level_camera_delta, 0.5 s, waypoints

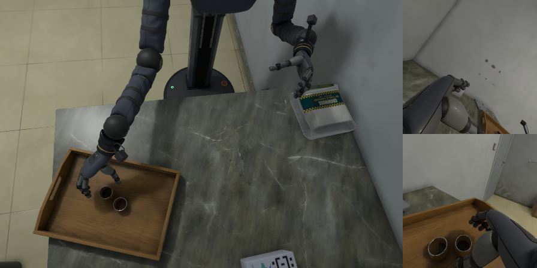R -246 828 128, 14 86 -48, -89 -10 -45, 79, tips 15 0 125, 21 94 125, 4 94 126, -13 92 122, -28 93 108. L 330 635 453, -83 9 -54, -51 23 83, 96, tips 15 12 123, 21 -106 124, 4 -106 125, -13 -107 122, -28 -104 102. Camera 899, 9 93 37, 100 -9 0

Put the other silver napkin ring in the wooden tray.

R494442564500499500504t500497500i500502500m500502500r500504499l500503498 L500500500
